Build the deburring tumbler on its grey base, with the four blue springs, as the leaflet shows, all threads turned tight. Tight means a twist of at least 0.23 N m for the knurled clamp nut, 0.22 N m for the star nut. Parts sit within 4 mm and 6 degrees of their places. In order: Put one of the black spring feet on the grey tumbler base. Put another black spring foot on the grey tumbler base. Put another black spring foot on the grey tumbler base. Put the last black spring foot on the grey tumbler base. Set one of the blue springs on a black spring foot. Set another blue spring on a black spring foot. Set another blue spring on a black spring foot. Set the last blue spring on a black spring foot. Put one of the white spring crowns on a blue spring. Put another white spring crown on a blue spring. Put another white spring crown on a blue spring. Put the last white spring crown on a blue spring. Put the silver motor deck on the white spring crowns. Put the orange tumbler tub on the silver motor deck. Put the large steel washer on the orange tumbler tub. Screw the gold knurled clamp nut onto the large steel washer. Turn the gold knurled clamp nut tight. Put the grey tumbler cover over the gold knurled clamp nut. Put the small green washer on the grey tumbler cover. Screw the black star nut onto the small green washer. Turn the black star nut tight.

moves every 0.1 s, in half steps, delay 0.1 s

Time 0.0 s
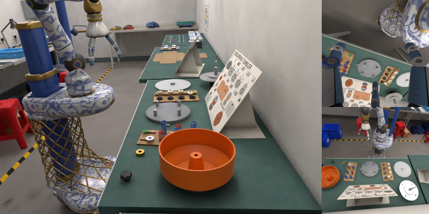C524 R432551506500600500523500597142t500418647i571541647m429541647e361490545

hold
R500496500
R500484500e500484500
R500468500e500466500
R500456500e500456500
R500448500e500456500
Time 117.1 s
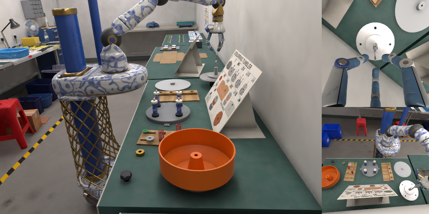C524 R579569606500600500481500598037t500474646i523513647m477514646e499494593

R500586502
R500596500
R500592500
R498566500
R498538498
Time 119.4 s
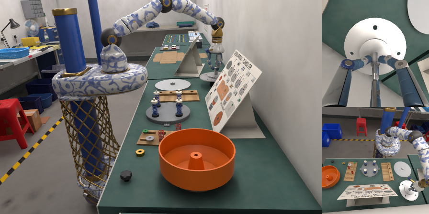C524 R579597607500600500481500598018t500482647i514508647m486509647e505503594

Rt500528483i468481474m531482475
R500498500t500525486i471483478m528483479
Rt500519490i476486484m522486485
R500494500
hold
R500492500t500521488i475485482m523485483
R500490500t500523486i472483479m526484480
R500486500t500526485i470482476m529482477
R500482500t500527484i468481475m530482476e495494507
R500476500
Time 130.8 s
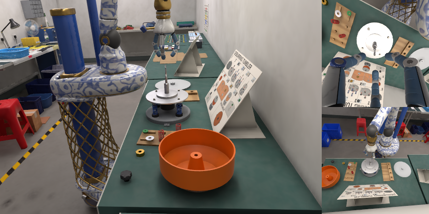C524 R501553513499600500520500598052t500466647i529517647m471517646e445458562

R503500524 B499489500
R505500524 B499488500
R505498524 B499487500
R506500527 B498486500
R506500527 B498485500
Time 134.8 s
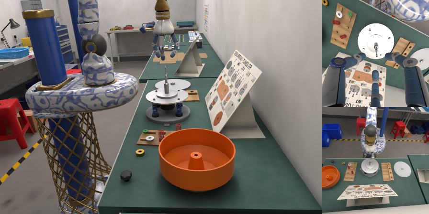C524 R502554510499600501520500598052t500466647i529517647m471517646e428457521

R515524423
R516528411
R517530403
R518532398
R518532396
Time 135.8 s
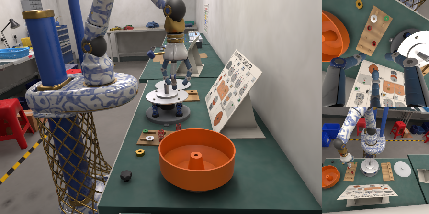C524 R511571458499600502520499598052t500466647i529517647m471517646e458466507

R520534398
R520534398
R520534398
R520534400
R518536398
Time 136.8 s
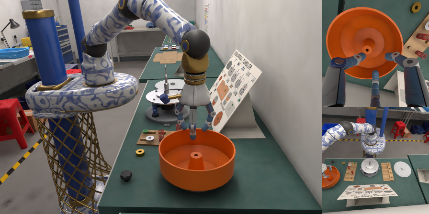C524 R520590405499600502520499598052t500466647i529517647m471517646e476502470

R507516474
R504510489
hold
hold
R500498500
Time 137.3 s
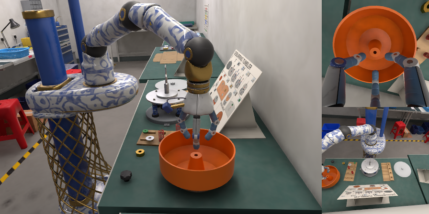C524 R521593400499600501520499598052t500466647i529517647m471517646e477511465

hold
hold
R500514500
R498532498
R496554499e510522498
R496568499
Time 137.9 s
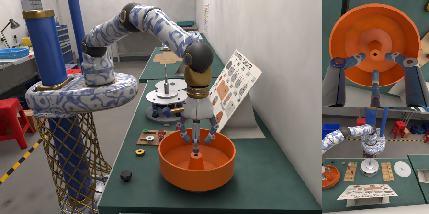C524 R520598400500600501520499598052t500466647i529517647m471517646e477512465

R498556498
R498534498
R498516500
R500508500
hold
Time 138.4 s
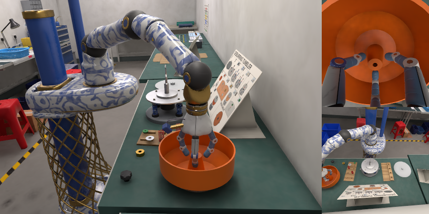C524 R520609400500600501520499598052t500466647i529517647m471517646e478518464

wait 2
Rt500505500i496497500m504498500
R500500500
Rt500505500i496498500m504498500
Rt500505500i496498500m504498500
Rt500505500i496498500m504498500
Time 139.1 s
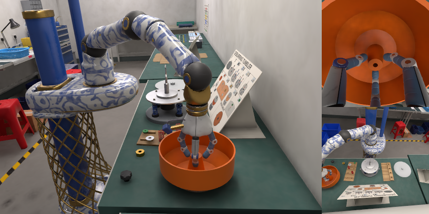C524 R520609400500600501520499598043t500471647i526515647m474515646e479518464

Rt500505500i496498500m504498500
Rt500505500i496498500m504497500
Rt500499500i496498500m504497500
Rt500506498i494496498m506496498
Rt500516492i482489490m518489490
Rt500526487i471484481m529484481
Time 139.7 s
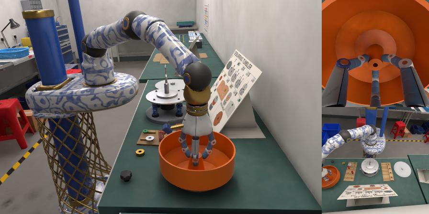C524 R520609400500600501520499598033t500475647i521512647m479512647e479518464

Rt500527485i469482478m531482478
Rt500526486i470483479m530482479
R500496500
R500492500m529481480
R500484500
R500476500
R498470502
R499460504
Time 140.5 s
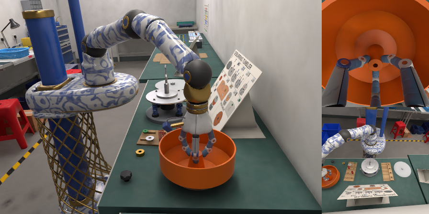C524 R520607400500600501520499598030t500477646i519512646m480512646e478517464

R498452509
R497448517
R496448529
R492446542
R490446553
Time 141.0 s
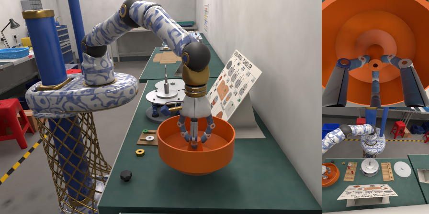C524 R519595403500600501520500598030t500477646i519512645m480512646e477506468

R488444560
R489442568
R489442574
R485440579e478434564
R485440585i471482480
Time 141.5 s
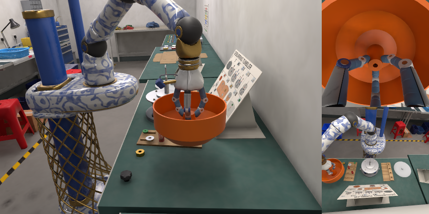C524 R517581420500600500520500598030t500477646i519512645m480512646e472487482

R485440589
R484440591
R484440593
R485442595
R485444597
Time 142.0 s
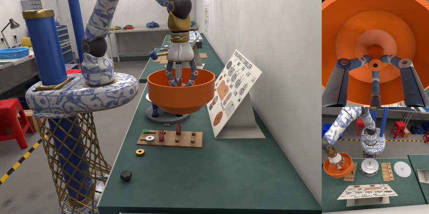C524 R513565444500600500520500598030t500477646i520511645m480512646e462470500

R483444597
R483446597
R485450595m529480479
R486454593
R486458591
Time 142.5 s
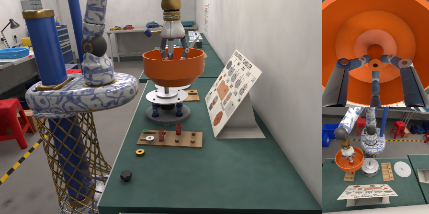C524 R508551470500600500520500598030t500477646i520511645m480512646e445460513

R487460586
R488464582
R489470578
R488476572
R489480566
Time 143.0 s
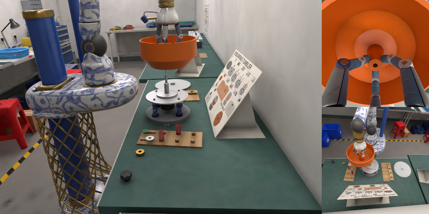C524 R505542493499600500520500598030t500477646i519511645m480512646e431457520

R492486559
R492492553502500500500
R492498542
R495506534
R497510523
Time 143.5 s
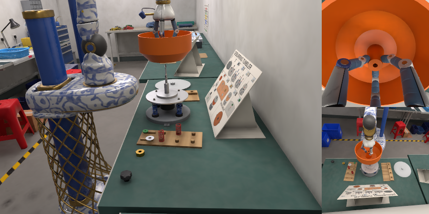C524 R502540509500600500520500598030t500477646i519511645m480512646e424457522

R498512513
R497510507
R500504502
R500500500
R500498500
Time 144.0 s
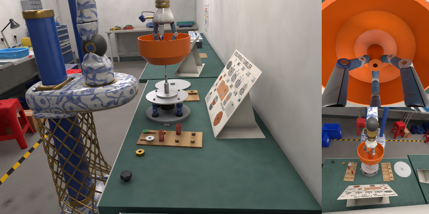C524 R502543513499600501520500598030t500477646i519511645m480512646e424457522

hold
hold
R500506498
R500518498i472482481
R500524498
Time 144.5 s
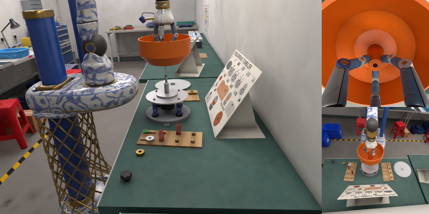C524 R502544512500600501520499598030t500477646i519511645m480512646e424457522

R500524498
R500532500
R500542500
R500546500
R498544500
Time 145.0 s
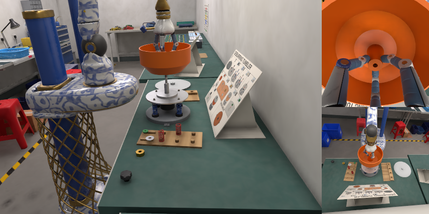C524 R502555512499600501520499598030t500477646i519511645m480512646e428457522

R498544500
R500542500
R500530500
R498516500
hold
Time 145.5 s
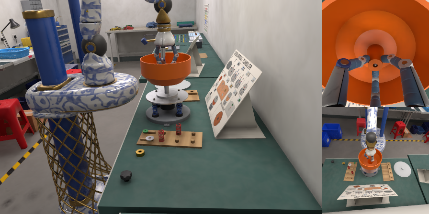C524 R502566512499600501520499598030t500477646i519511645m480512646e435458521

hold
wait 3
R500498498
hold
R500502500
R500506500
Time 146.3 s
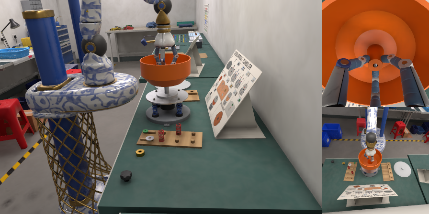C524 R502567512499600501520499598030t500477646i519511645m480512646e435458521

R500508500
R500508500
R500508500t500525487i472481481m529479478
R500508500
R498506500
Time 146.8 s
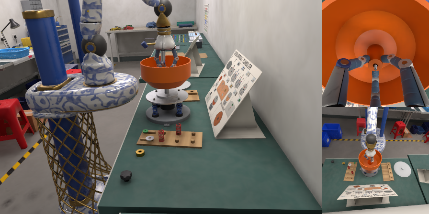C524 R502569512499600501520499598030t500477646i519511645m480512646e437458521

R498506500
R500508500
R500508500
R500508498
R500508498
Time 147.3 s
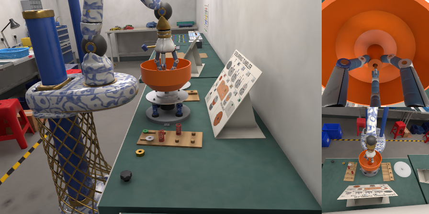C524 R502572512499600501520499598030t500477646i519511645m480511646e439459521

R500508500
R500508500
R498508500
R498508500
R500508500
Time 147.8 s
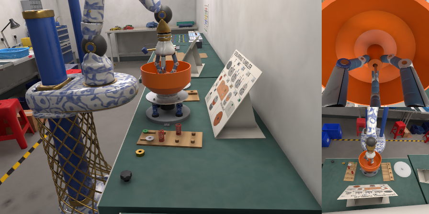C524 R502576512499600501520499598030t500477646i519511645m480511646e441459521

R500508500
R500508500
R500508500
R500508500
R500506500
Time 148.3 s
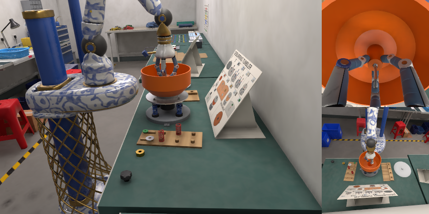C524 R502579512499600501520499598030t500477646i519511645m480511646e444460521

R498506500
R500506500
R500504498
hold
hold
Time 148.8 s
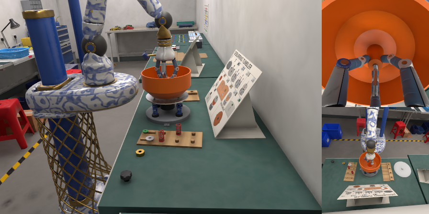C524 R502581512500600501520499598030t500477646i519511645m480511646e445460521

hold
R500502500t500518492i481486489m521485487
Rt500504500i493493498m510491496
Rt500474507i517508506m481510507
Rt500451504i541523505m463521506
Rt500454501i542525502m460524502
Rt500470495i531519496m469519495
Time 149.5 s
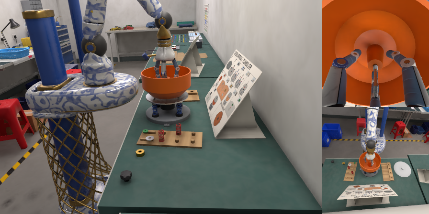C524 R502581512500600501520499598090t500442653i544524653m456524653e446460521

Rt500484495i519512494m480513494
Rt500490497
Rt500494498
R500488500t500512499i496498499m504498499
R500468500t500513499i490495499m509494499
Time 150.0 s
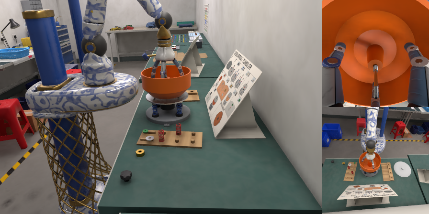C524 R502581512499600501520499598142t500418647i570540647m430541647e446460520

R500444500t500512499i490495499m509495499
R500424500t500508499i491495499m509495499
R500410500t500506500i490494500m510494500
R500398502t500505500i489493500m510494500
R496408482500510500500t500504500i489493500m511494500
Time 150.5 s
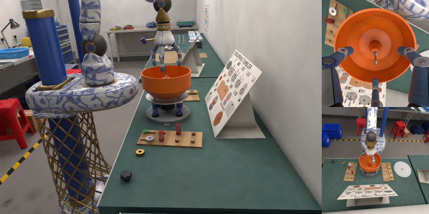C524 R502562512500600501520499598110t500436647i554531646m446532647e434458521

R485438446500526502500t500506500i489494500m510494500
R475470415500540502500t500507500i489494500m510494500
R470498402500548500500t500508500i489494496m510494498
R467518399500552500500t500509500i490494492m510494494
R469530398498554502500t500509500i489494488m510494490
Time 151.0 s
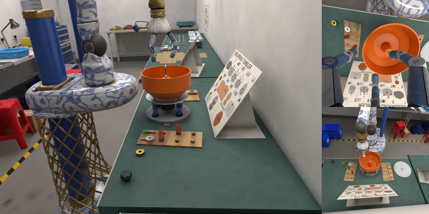C524 R496551494500600501550499587078t500446647i537521644m461523645e425457521

R469540400498554502500t500509499i491495490m511494488
R471550406498552500500t500511494i496498494m504498494
R472560412498552500500t500512490i498498498m504498496
R475570419498552500500t500512488
R477580429498552500500t500509495i496498498m503498497
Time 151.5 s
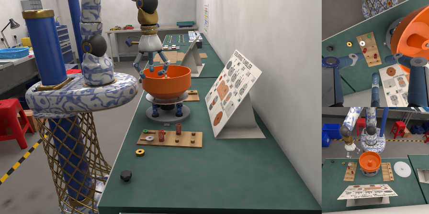C524 R488565468500600502585499552050t500464639i527515633m472516634e435458515

R479588437498552500500t500507501i489494495m510494494
R483596448496552501500t500497503i500501500m500499500
R488604462496552501500t500499497i503502502
R492606473498552498500t500503495i498499499m503498499e576546452
R494608481498550498500t500502496i503501501m498502501
